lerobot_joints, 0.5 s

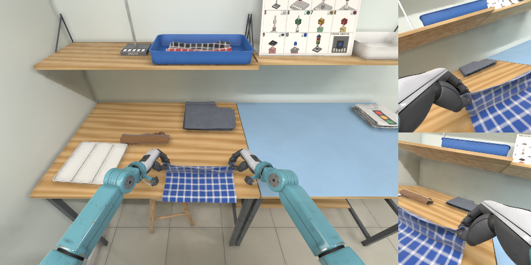R joints 18 15 -19 80 42 -31 8, 563 -131 875, 26 52 -81, 95 0 30, 0, tips 16 41 122, 20 54 124, 4 53 123. L joints 17 13 -19 84 27 -34 16, 560 132 876, 28 -43 -86, -95 0 -31, 0, tips 15 -43 123, 21 -54 125, 4 -53 124. Torso joints 400. Base. Head 0 43. Camera 123 0 1462, 73 0 -68, 0 -100 0
{"right_j1.pos": 18.4, "right_j2.pos": 14.9, "right_j3.pos": -18.6, "right_j4.pos": 80.1, "right_j5.pos": 41.8, "right_j6.pos": -30.6, "right_j7.pos": 7.6, "right_grip.pos": 0, "right_thumb_x.pos": 15.7, "right_thumb_y.pos": 41.2, "right_thumb_z.pos": 122.4, "right_index_x.pos": 20.4, "right_index_y.pos": 54.4, "right_index_z.pos": 124.2, "right_middle_x.pos": 4.2, "right_middle_y.pos": 52.7, "right_middle_z.pos": 123.3, "left_j1.pos": 17.2, "left_j2.pos": 13.4, "left_j3.pos": -18.8, "left_j4.pos": 84.0, "left_j5.pos": 27.0, "left_j6.pos": -33.6, "left_j7.pos": 16.4, "left_grip.pos": 0, "left_thumb_x.pos": 15.3, "left_thumb_y.pos": -42.9, "left_thumb_z.pos": 122.8, "left_index_x.pos": 21.3, "left_index_y.pos": -54.1, "left_index_z.pos": 125.3, "left_middle_x.pos": 3.9, "left_middle_y.pos": -53.3, "left_middle_z.pos": 123.9, "t1.pos": 400.1, "forward.pos": 0.0, "left.pos": 0.0, "turn_left.pos": 0.0, "pan.pos": 0.0, "tilt.pos": 42.9}

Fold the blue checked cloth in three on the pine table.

{"right_j1.pos": 14.1, "right_j2.pos": 16.9, "right_j3.pos": -20.9, "right_j4.pos": 81.4, "right_j5.pos": 46.0, "right_j6.pos": -21.1, "right_j7.pos": 2.9, "right_grip.pos": 0, "right_thumb_x.pos": 16.3, "right_thumb_y.pos": 49.6, "right_thumb_z.pos": 119.1, "right_index_x.pos": 20.0, "right_index_y.pos": 47.8, "right_index_z.pos": 121.2, "right_middle_x.pos": 4.3, "right_middle_y.pos": 51.9, "right_middle_z.pos": 123.0, "left_j1.pos": 12.3, "left_j2.pos": 14.0, "left_j3.pos": -19.2, "left_j4.pos": 85.2, "left_j5.pos": 26.4, "left_j6.pos": -24.2, "left_j7.pos": 14.2, "left_grip.pos": 0, "left_thumb_x.pos": 16.6, "left_thumb_y.pos": -52.1, "left_thumb_z.pos": 118.9, "left_index_x.pos": 20.5, "left_index_y.pos": -46.4, "left_index_z.pos": 121.8, "left_middle_x.pos": 4.1, "left_middle_y.pos": -52.0, "left_middle_z.pos": 123.5, "t1.pos": 400.1, "forward.pos": -0.1, "left.pos": 0.0, "turn_left.pos": 0.0, "pan.pos": 0.0, "tilt.pos": 43.0}
